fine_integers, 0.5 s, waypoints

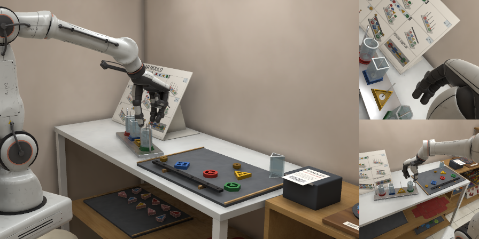R 547 -149 930, -1 -3 -100, 100 -10 -1, 56, tips 21 27 177, 34 104 178, 9 104 178, -14 59 85, -31 57 77. Base. Camera -880 -1125 1350, 84 49 -24, 51 -86 0
54691,-14943,92989,23120,20994,-451,5606,2138,2697,17681,3391,10445,17828,915,10422,17789,-1401,5860,8528,-3097,5716,7685,0,0,0

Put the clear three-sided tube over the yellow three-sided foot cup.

54491,-25754,96146,25817,17524,-396,5659,2114,2688,17682,3388,10527,17831,910,10521,17788,-1396,5764,9287,-3011,5684,8331,-2,-12,-1
